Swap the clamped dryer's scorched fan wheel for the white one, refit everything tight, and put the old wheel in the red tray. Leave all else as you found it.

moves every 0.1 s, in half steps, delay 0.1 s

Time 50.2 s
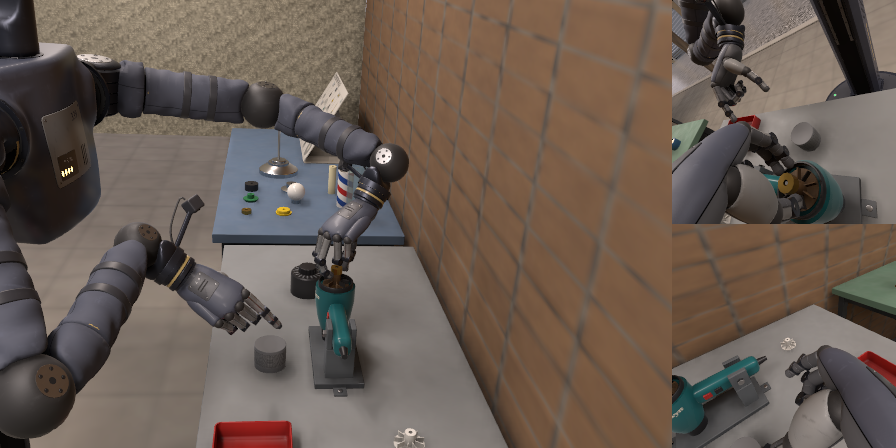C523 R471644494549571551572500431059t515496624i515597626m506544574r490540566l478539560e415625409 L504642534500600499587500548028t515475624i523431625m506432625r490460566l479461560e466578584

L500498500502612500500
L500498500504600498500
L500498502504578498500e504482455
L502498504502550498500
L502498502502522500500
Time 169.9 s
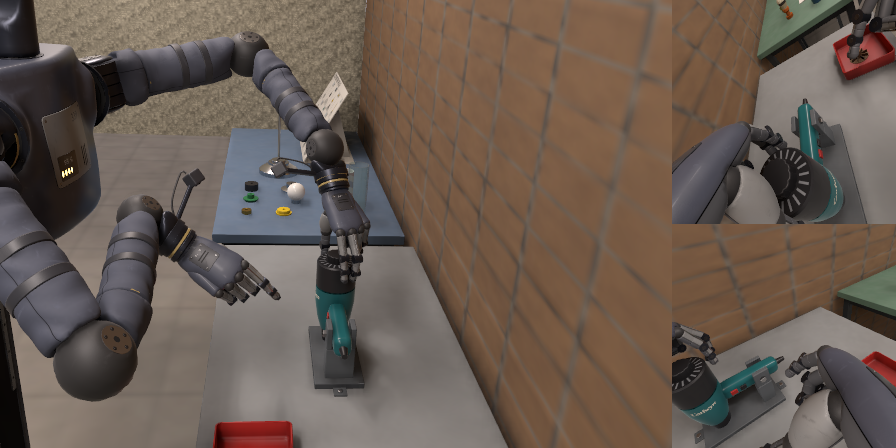C523 R469636504549571551572500431058t515497624i515597625m506543574r490540566l479539560e431619419 L504640534501600500448500585087t515504624i524402625m506402625r490460566l478461559e453553612

L498500500500456502500e500494498
L500502500500448500500e497534516
L502500500500434500500e500566520
L504498500500420498500e507576507
L504498502500408498500
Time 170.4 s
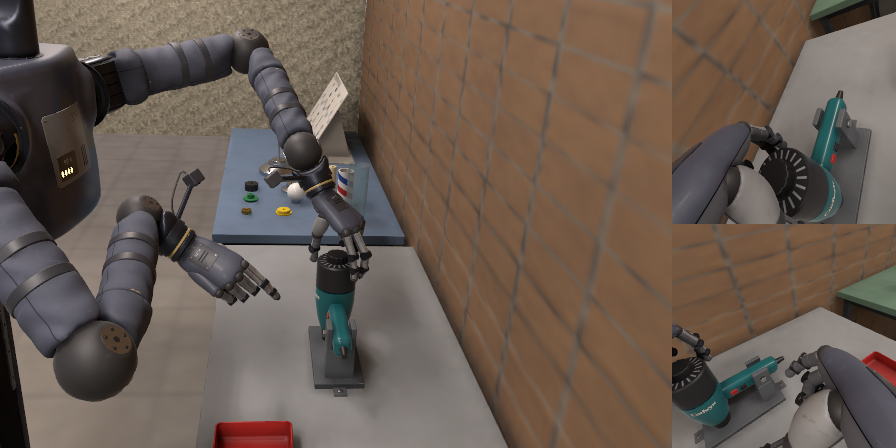C523 R469636504549571551572500431058t515497624i515597625m506543574r490540566l479539560e431619419 L504640534499600501413499550087t515504624i524402625m506402625r490460566l478461559e453562614

L502498500500396498500
L500498496500388500500e542520426
L500500496500386500500
Re500502498 L500500498502386500500e540510404
L498500500502386502500e536506403
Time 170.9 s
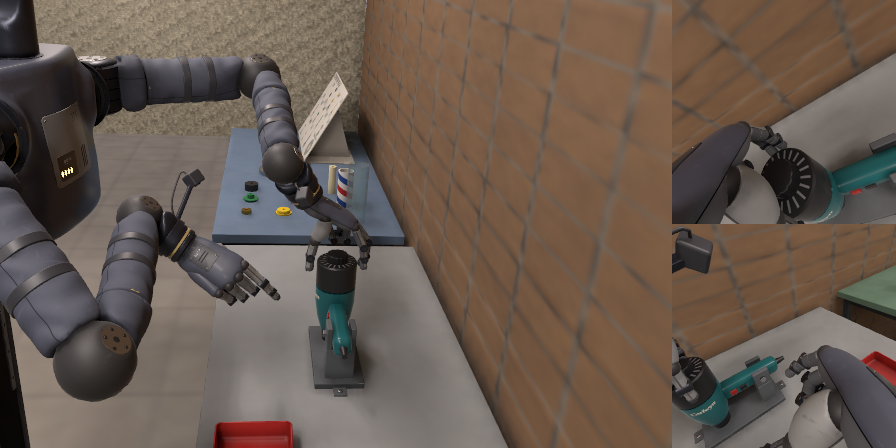C523 R469636504549571551572500431058t515497624i515597625m506543574r490540566l479539560e431619419 L504640534500600499410500456087t515504624i524402625m506402625r490460566l478461559e463569597

L500498498502388502500
L498500498500388502500e521506412
Re500500500 L498502498500396502500e513482419
Re500500500 L500498498502412500500e508472431
L500498498502440500500
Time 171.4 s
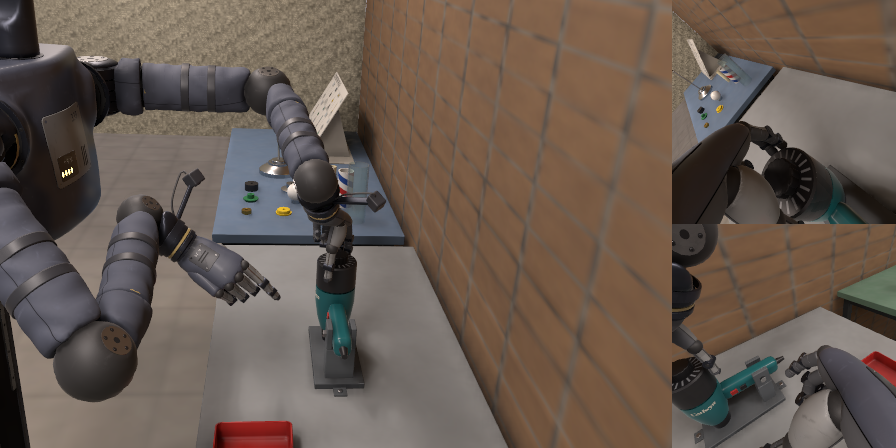C523 R469636504549571551572500431058t515497624i515597625m506543574r490540566l479539560e431619419 L504640534500600500487500401087t515504624i524402625m506402625r490460566l478461559e467567575

L500498500500474500500
hold
hold
Lt500498500i500502500m500501500
Lt500489500i500510500m500509500
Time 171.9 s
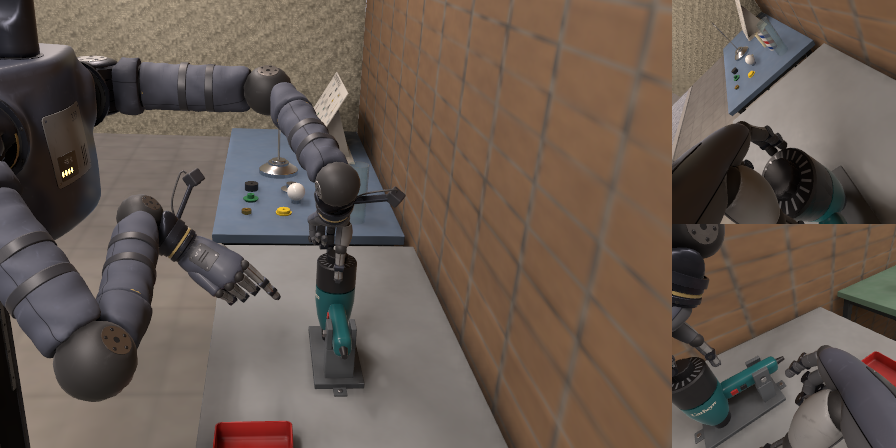C523 R469636504549571551572500431058t515497624i515597625m506543574r490540566l479539560e431619419 L504640534500600500506500400087t515504624i524402625m506402625r490460566l478461559e467568573

L500500500500502500500t500488500i500512500m500512500
Lt500494500i500505500
L500498500500504500500m501500500
L500498500500512500500t501477499i499511500m500508499r500500499l501500499
L500500500500522500500t502456492i499522499m500519496r500500497l501500497
